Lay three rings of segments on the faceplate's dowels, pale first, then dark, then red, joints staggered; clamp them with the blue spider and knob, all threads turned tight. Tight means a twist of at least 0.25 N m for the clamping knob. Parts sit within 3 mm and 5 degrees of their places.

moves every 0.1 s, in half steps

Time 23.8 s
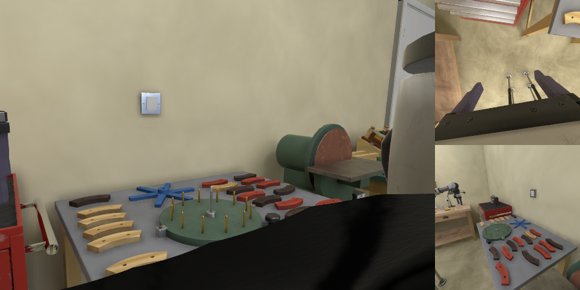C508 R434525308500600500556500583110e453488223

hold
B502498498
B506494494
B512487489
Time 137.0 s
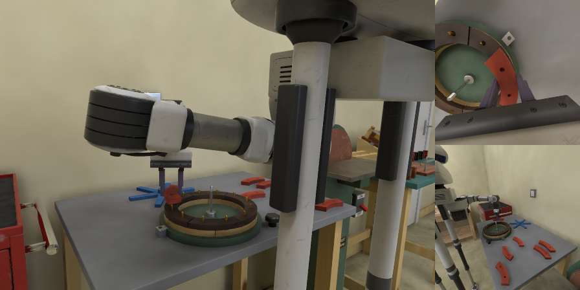C508 R468565444500600500401500490037e464505354

R496514501
R499516501
R503518500
R501518499
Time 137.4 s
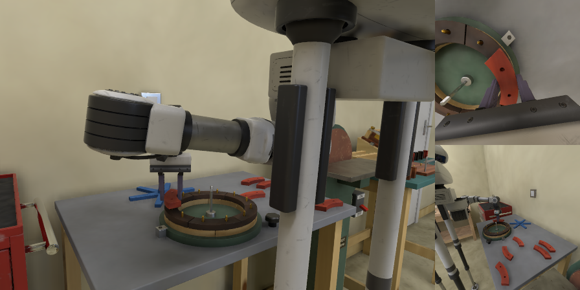C508 R468569445500600499401500489037e463507355

R500520500
R500520500
R500514500
hold
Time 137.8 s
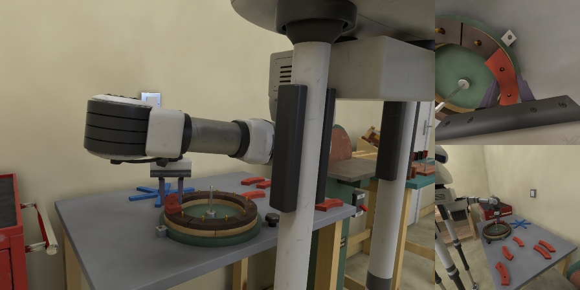C508 R468571444500600499401500489037e463508355

hold
R500502500501500499513
hold
R500502500500500500500
hold
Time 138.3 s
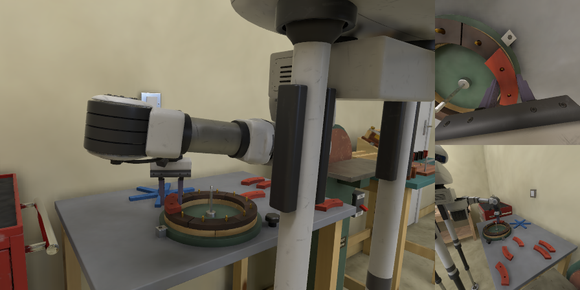C508 R468571444500600499401500489038e463508355

hold
R500500500
R500494500
R499482501
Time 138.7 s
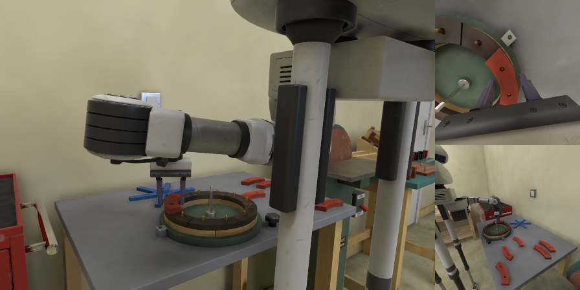C508 R468571444500600499401500489050e463508355

R506470509500502500500
R512462521500506500500
R525470540500510500500
R539486560500516500500
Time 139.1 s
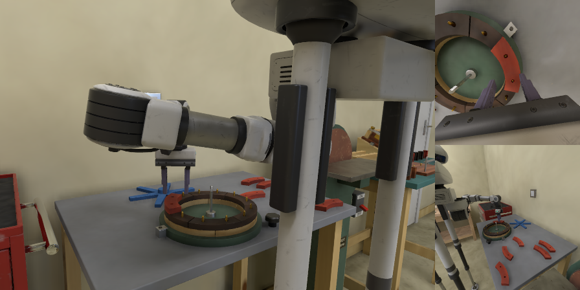C508 R472564451500600499400500494050e461505360

R553498580500522500500
R561500597500524500500
R565500604500526500500
R568500604500528500500
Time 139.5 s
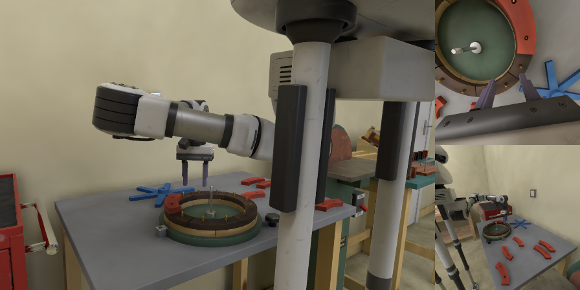C508 R483564468500600499401500510050e454503383

R568500604501528499500e490506633
R568500604501528499500e500510632
R568502604500526500500
R567502606501526501500
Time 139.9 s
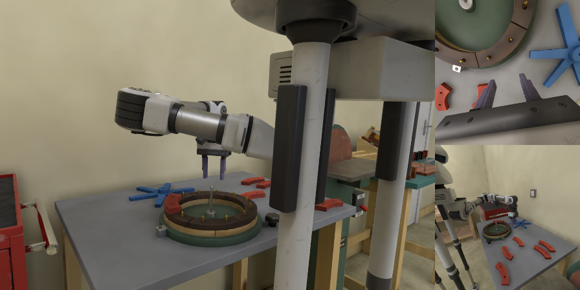C508 R499565493500600499405500532050e454504412

R567500606503528500500
R567500606501528499500
R568500604501528499500
R568502604501528501500
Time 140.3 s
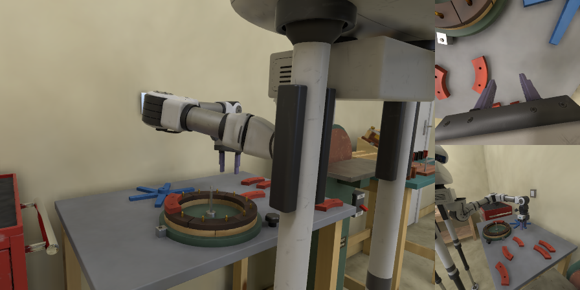C508 R514565515500600499414501551050e463505438

R567502606501528501500
R567500606501526499500
R567502606501526499500
R565510604503526500500
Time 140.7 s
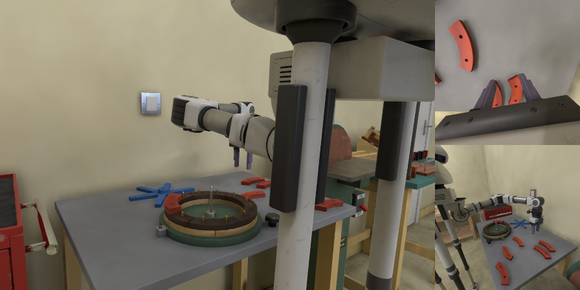C508 R528565538500600499426501567050e478506460

R560522596501526501500
R550538583501522501500
R537544561501516499500
R522538540501510499500
